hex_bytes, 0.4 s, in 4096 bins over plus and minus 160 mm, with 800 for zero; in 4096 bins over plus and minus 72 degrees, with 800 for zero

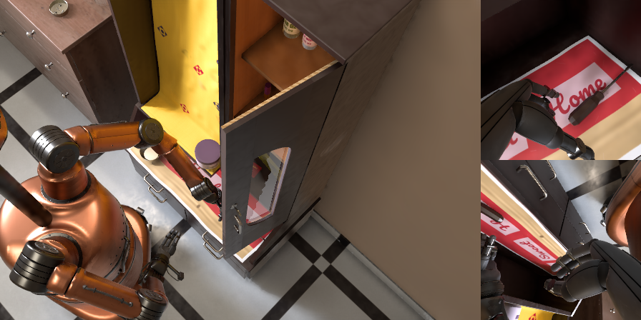R -178 1912 505, 51 -11 85, -26 92 28, 13, tips 12 27 104, 18 52 105, 3 52 105, -11 53 103. L 7 1994 620, 9 87 -49, -66 -32 -68, 60, tips 13 11 103, 13 -89 104, 6 -36 63, -8 -33 56. Camera 2425, 2 92 39, 100 -3 0

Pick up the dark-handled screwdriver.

800800800800800800D768008008008008008008008008008008008007BC7968FF8A08247E08E780170B8078018D180E800800800800800800
